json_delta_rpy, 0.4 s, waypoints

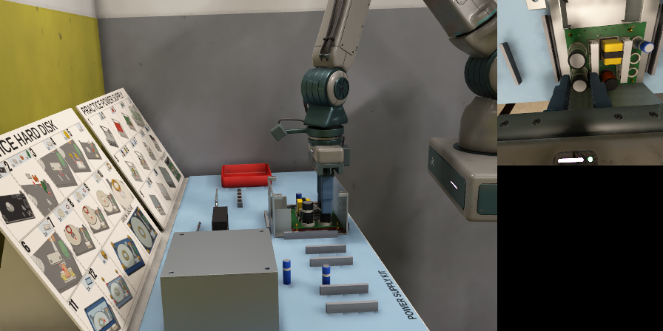R 418 174 64, 0 0 -100, 18 -98 0, 27. Base. Camera 422 1097 369, 15 -96 -24, -99 -14 -3

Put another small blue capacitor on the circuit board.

{"arm": {"position": {"x": 4.7, "y": 18.3, "z": 46.7}}}
